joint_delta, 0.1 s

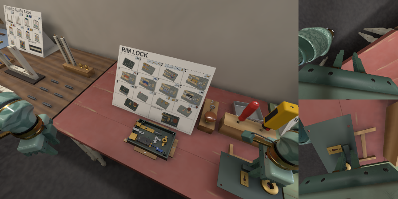R joints 99 86 -120 140 -139 84 -31, 291 -337 82, 1 1 -100, 90 -43 0, 16. L joints 68 77 -78 128 -136 95 -52, 363 333 96, 1 0 -100, 97 24 1, 28. Torso joints 292. Base. Head 0 48. Camera 163 -1 565, 67 0 -74, 0 -100 0

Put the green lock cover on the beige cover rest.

R494555500498500498446484 L500500500499500500500500 B500500500
